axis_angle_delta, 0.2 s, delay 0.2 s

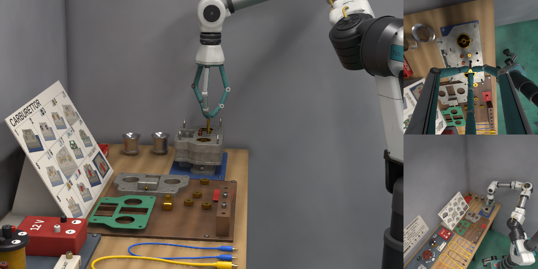R 162 -648 159, 0 0 -100, -29 96 0, 6, tips 0 -10 198, 7 5 198, -8 4 199. Base. Camera 1109 966 644, -48 -83 -28, -87 49 2

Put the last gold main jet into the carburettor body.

position: -0.3 -0.4 -1.1; rotation: 0.99 0.14 0.01 0.8; gripper: 0.0; thumb: 0.0 1.1 -0.4; index: -1.6 -0.8 -0.8; middle: 1.6 -0.9 -0.7
base: 0.0 0.0 0.0
